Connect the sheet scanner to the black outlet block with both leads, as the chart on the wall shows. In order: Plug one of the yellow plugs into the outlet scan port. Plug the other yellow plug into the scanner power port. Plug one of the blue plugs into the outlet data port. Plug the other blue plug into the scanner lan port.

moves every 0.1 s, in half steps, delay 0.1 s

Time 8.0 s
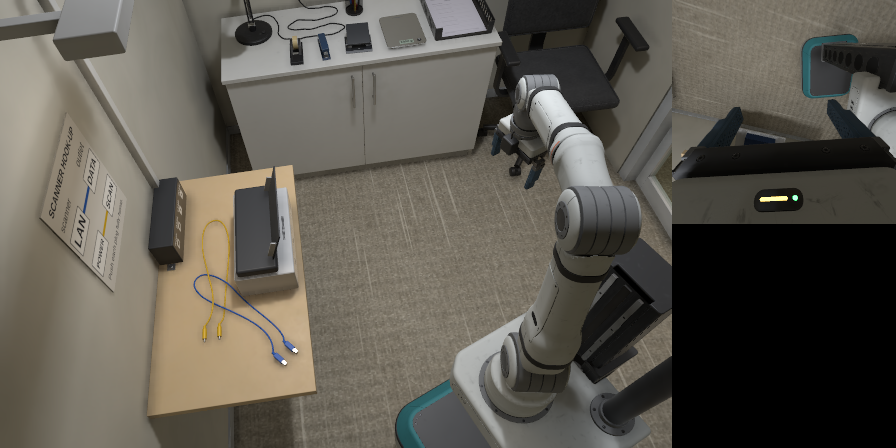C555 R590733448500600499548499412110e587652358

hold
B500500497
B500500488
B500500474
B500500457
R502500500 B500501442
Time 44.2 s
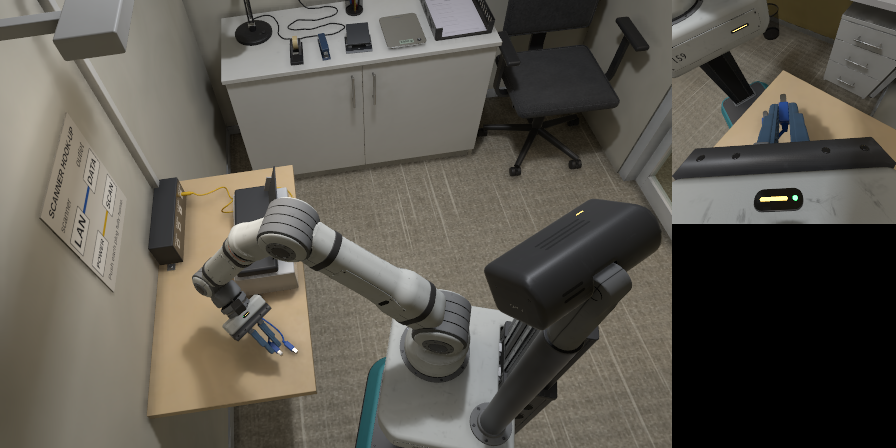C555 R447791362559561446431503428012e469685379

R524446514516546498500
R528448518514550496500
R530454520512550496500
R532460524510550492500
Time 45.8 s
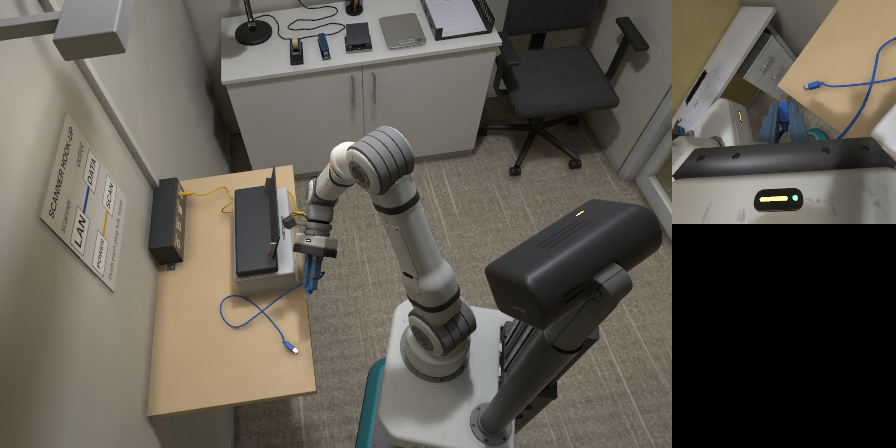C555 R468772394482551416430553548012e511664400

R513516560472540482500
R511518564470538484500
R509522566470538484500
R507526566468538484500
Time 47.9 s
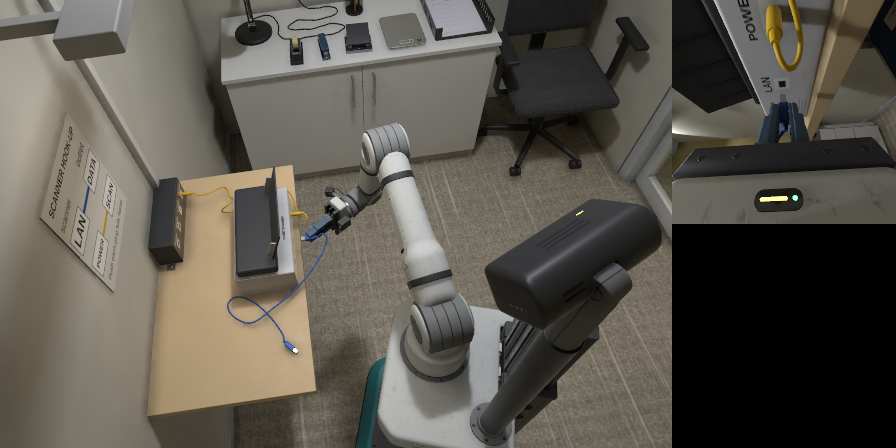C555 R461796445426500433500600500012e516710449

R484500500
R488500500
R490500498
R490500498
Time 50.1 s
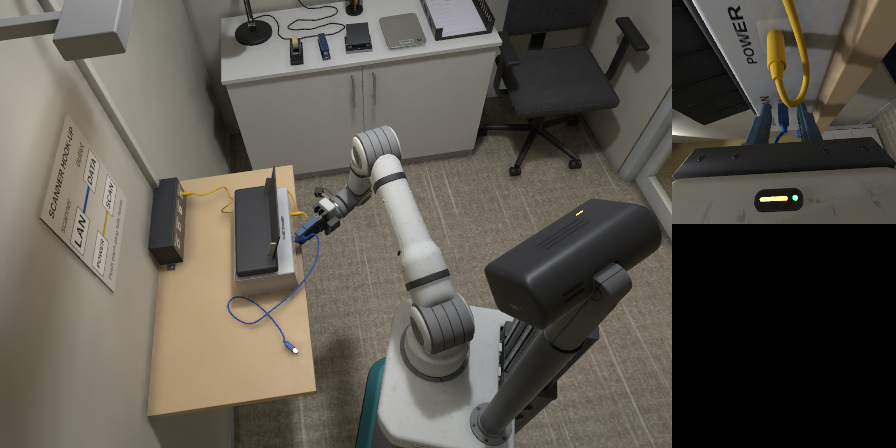C555 R454796444426503432500600504032e511709447

R502500500538498505500
R502500500546496505500
R500500500548494503500
R500498500548492503500
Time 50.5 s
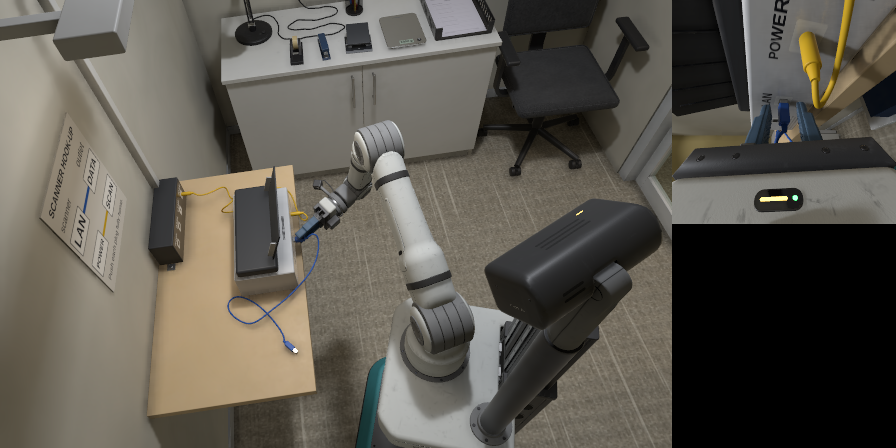C555 R455796444427521435495593535032e513699442

R500500500550492503500
R502500498550492501500
R502500498548492499500
R502500500548492497500
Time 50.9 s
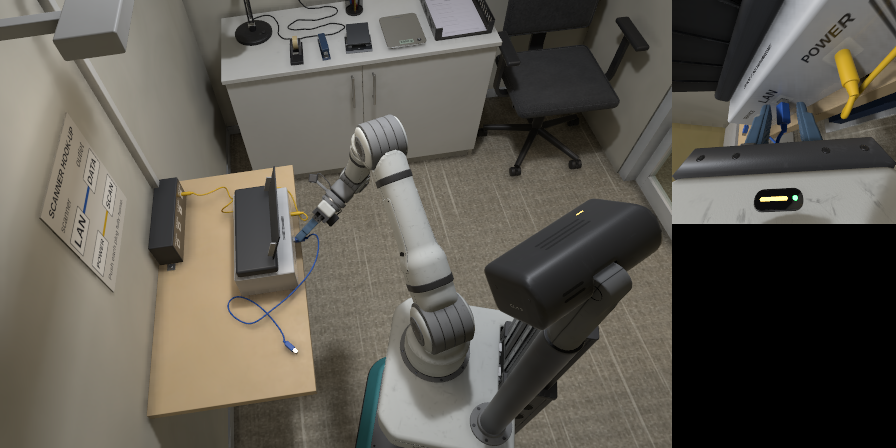C555 R455796444430540441491577563032e513690436

R502500500548492495500
R502498500550492493500
R502500500550492493500
R502500500548494493500
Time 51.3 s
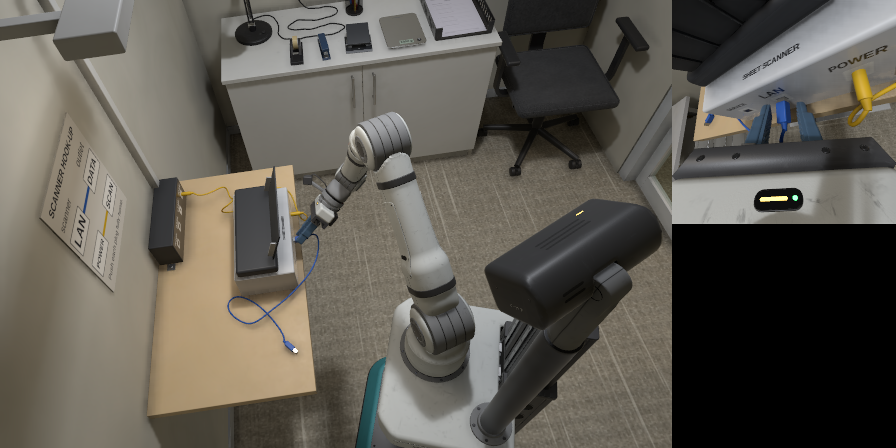C555 R455796444435562456489549586032e513679426

R502500500546496491500
R502500500544496489500
R502500500540498489500
R500500502532500492500
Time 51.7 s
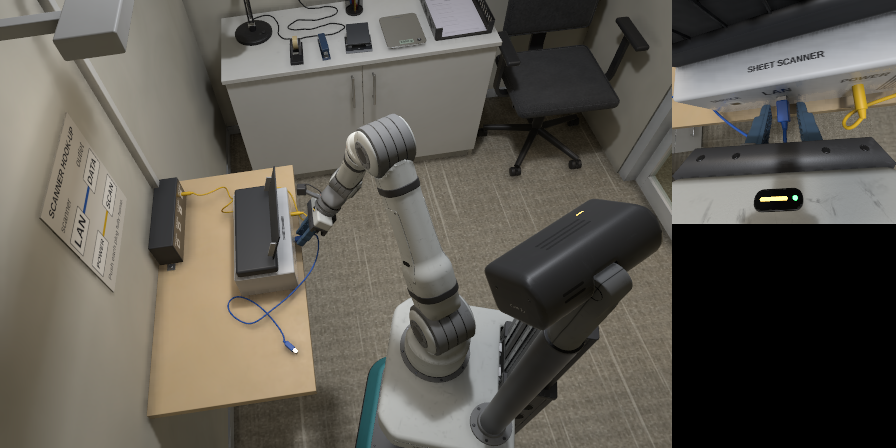C555 R456796444441578478487517598032e514670415

R502500502522500494500
R502502500512500496500
R500500500
hold
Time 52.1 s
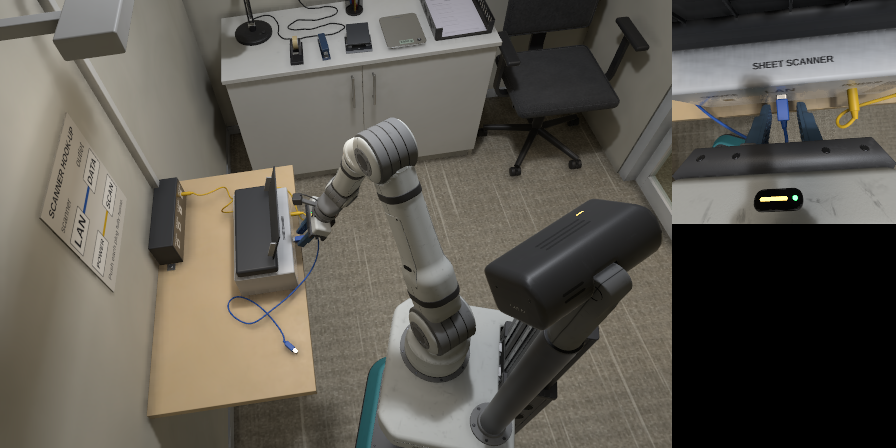C555 R456796444444583493487500599032e513667409

hold
R500500498500498500500
R498502498498498500468
R498502498498498500500
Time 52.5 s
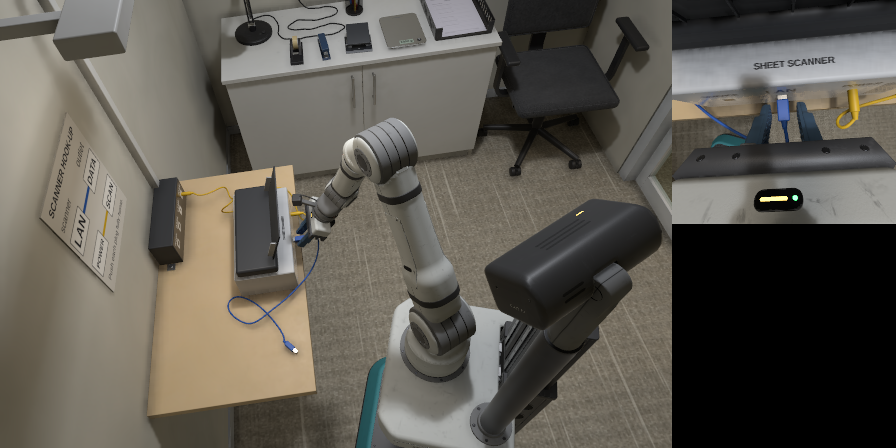C555 R456796444445583492486500599032e513667409

hold
hold
hold
hold
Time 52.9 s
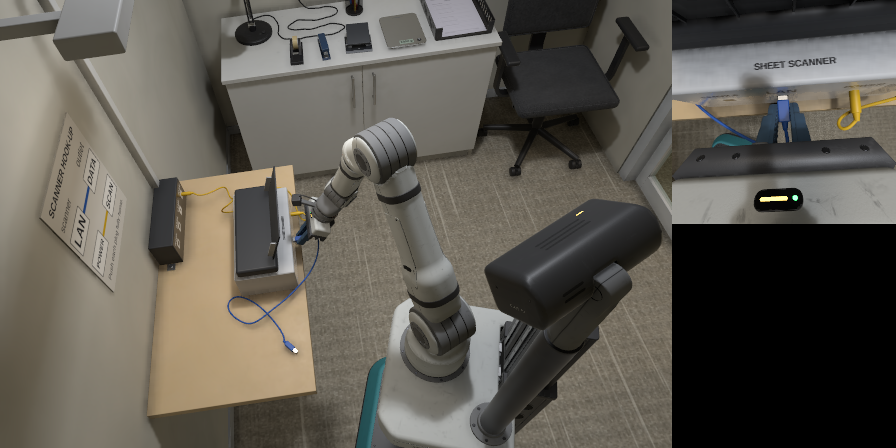C555 R456797444445583492486500599014e513667409

hold
R502498500500502498500
R502498500502502496500
R506498500
R512498502
R518498502
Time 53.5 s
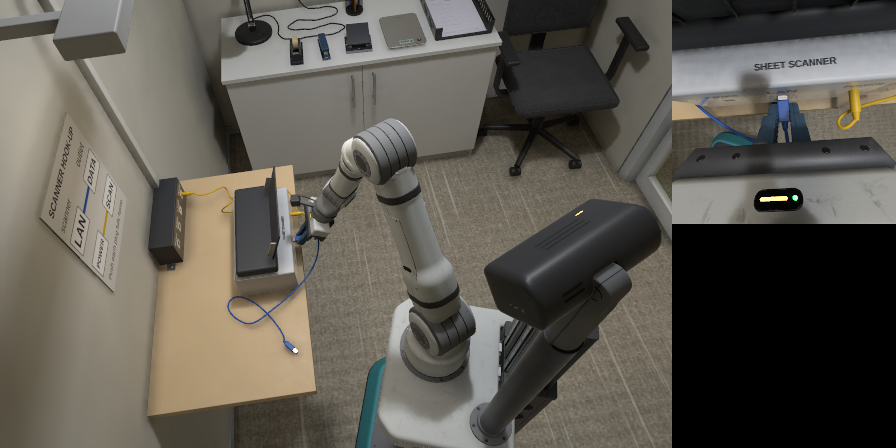C555 R456797444446584493486500599014e513667408

R520498502
R520500502
R522502502
R516500502
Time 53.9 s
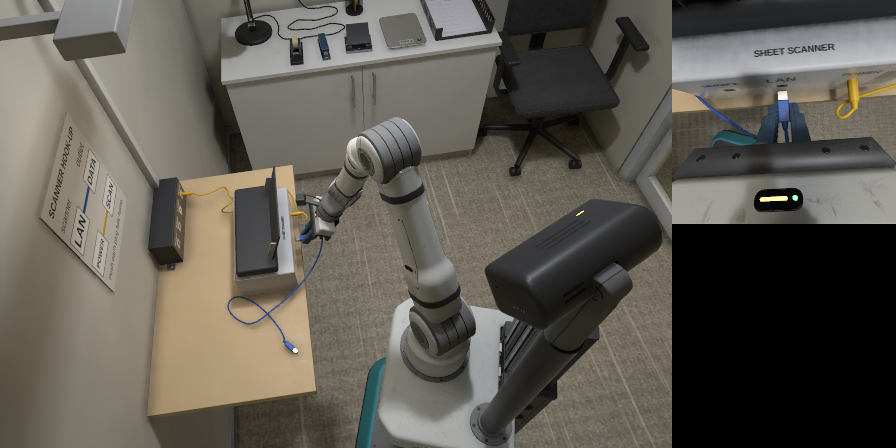C555 R460796444446584493486500599014e515666409

hold
hold
hold
R506490480498500498500
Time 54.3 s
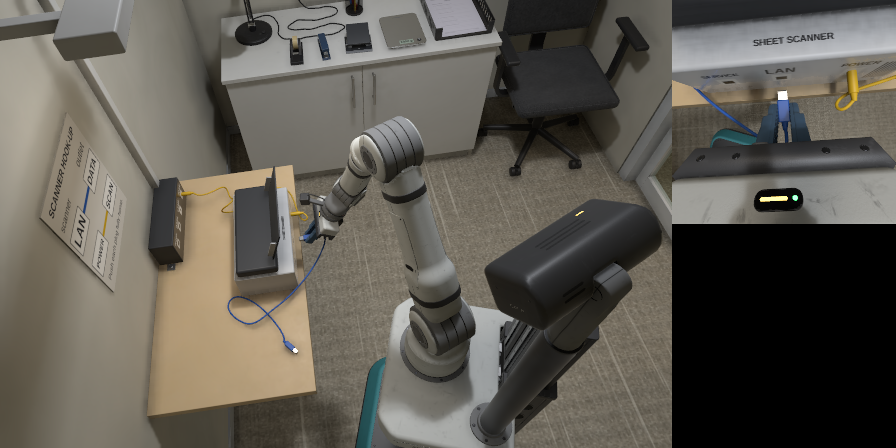C555 R462797445446584493486500599014e516666409

R515480456498498496500
R523474432498496492500
R529474414498494490500
R525476398496492490500
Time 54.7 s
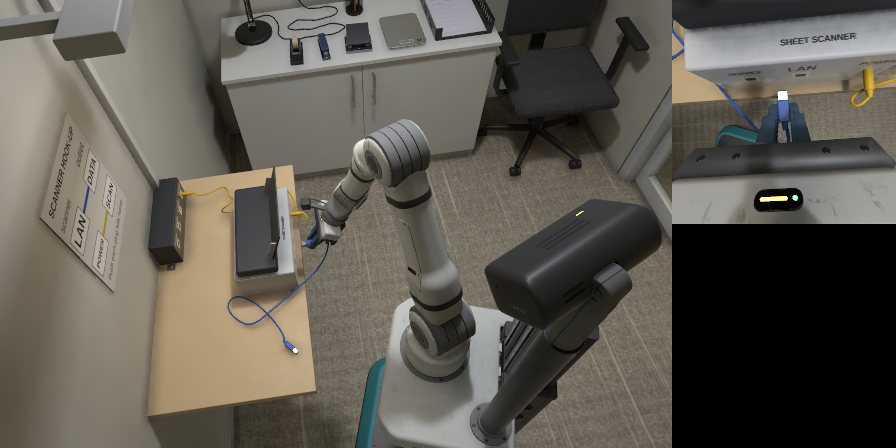C555 R465793436449585491485501599014e519662402

R516480384492488488500
R490484382490486490500
R462486385488484492500
R433488399488484494500
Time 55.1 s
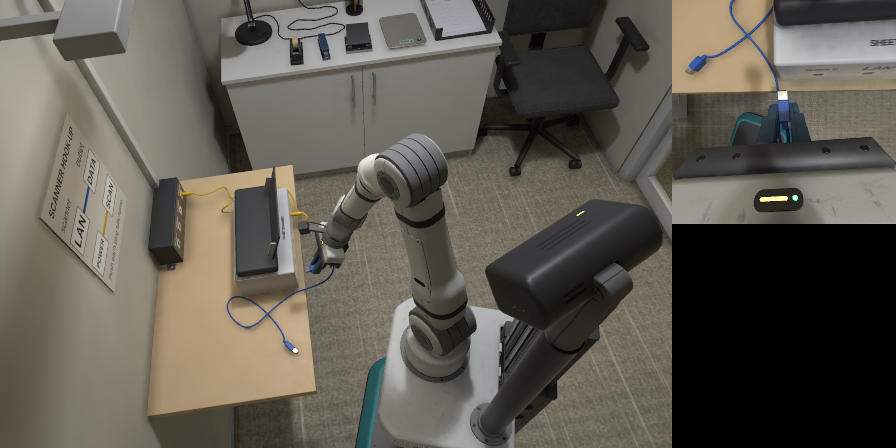C555 R467788413457589484478506597014e522655386

R411488417488486498500
R395488437488488500500
R387488452488490502500
R380490466490492502500
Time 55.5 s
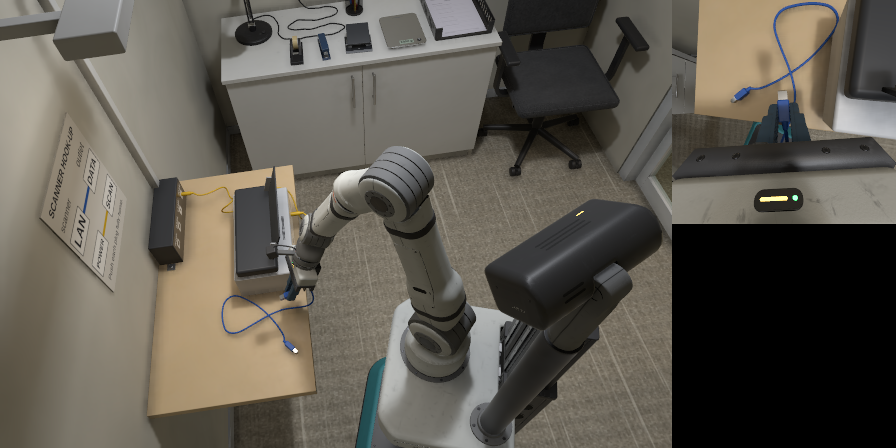C555 R450786394462589473468515594014e515656381

R376490480494496504500
R376492496
R376494514500500506500
R379496536504502508500
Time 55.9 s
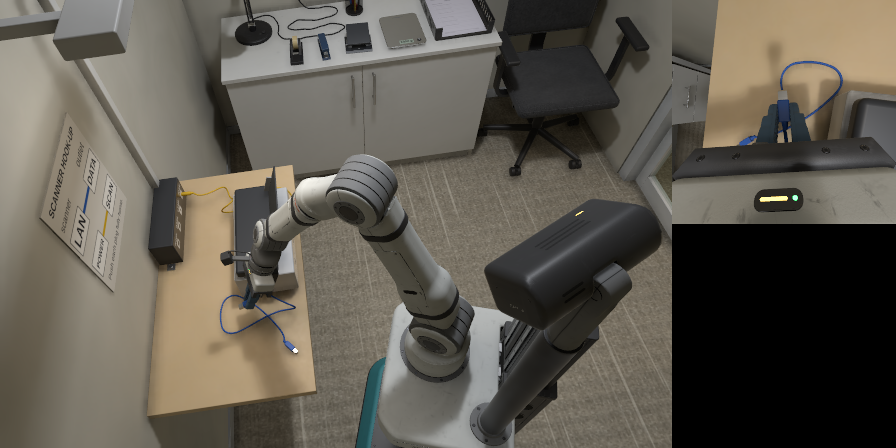C555 R425784389462587468465519592014e501661382

R385500554506506508500
R397504573506508506500
R411508589506508506500
R425512603506510506500
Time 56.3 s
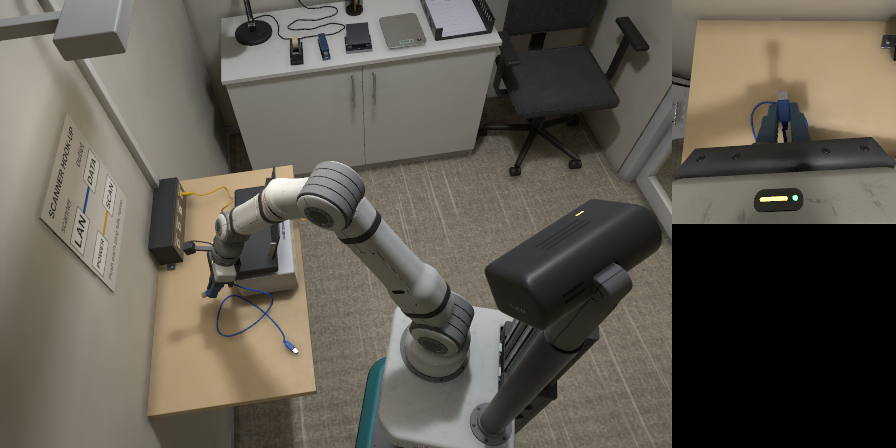C555 R400784399458586472467514593014e488670387

R438516613508512506500
R452520619508512504500
R462522621508512504500
R470524624508514506500
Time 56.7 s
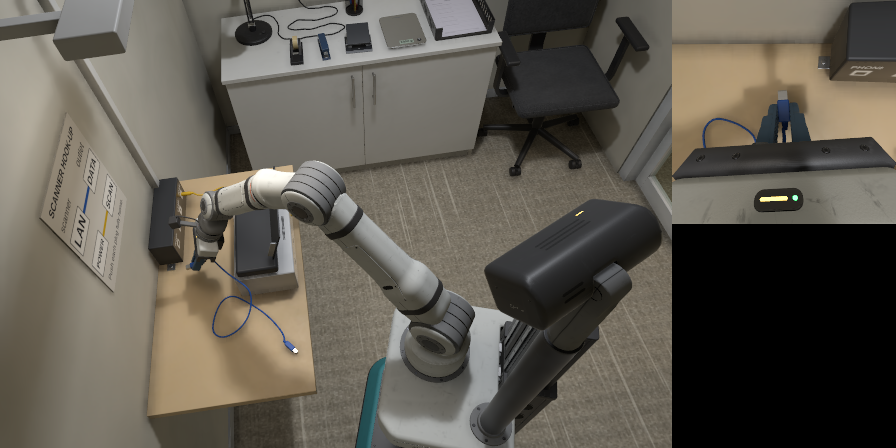C555 R386788426453586480474508596014e478684401

R474526622508514506500
R478526612508512506500
R483526598506512506500
R487522576504510504500
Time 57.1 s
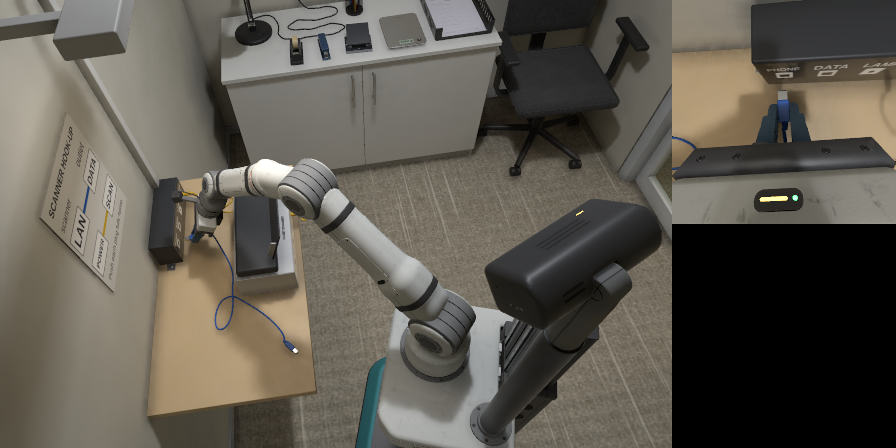C555 R381793447449585488482503598014e475693409

R491516556504508504500
R496508528
R500502510
R500498502
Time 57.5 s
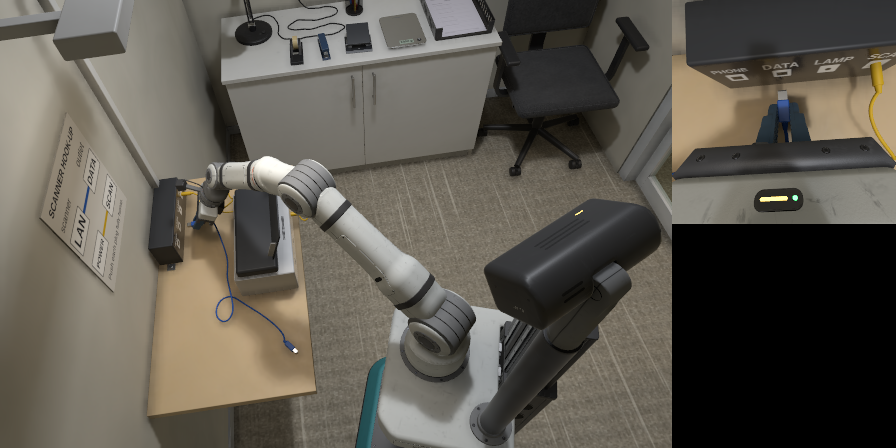C555 R378797459446584493487501599014e474700415

hold
R498500500
R490500498
R480502496500498500500
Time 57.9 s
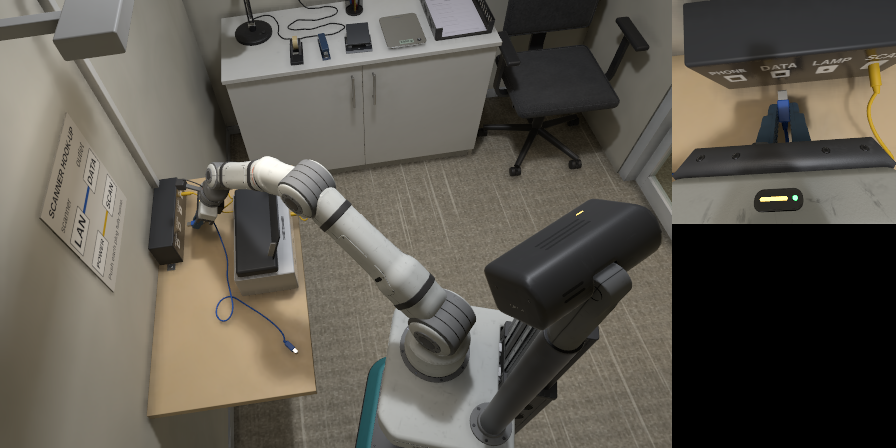C555 R378797460446584493487500599014e474700415

R478502496
R482500498
R488498498
R490500498
